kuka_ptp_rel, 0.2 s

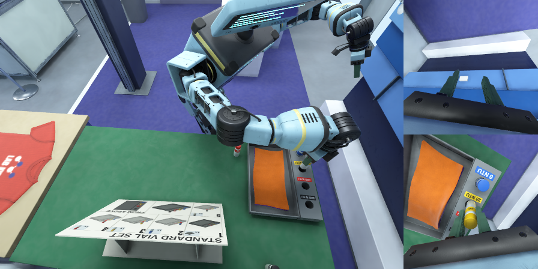R joints 136 27 -101 73 103 -89 60, 616 -180 107, 0 0 -100, 26 97 0, 24. L joints 143 68 -100 110 -103 80 -122, 563 393 148, 46 12 -88, -26 97 0, 52. Torso joints 332. Base. Camera 553 -662 760, -41 38 -83, 72 69 -4

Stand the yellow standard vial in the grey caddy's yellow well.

R: PTP_REL {A1 -0.35, A2 -0.04, A3 -0.05, A4 -0.49, A5 -0.22, A6 0.19, A7 -0.45}
R: GRIP(16.9)
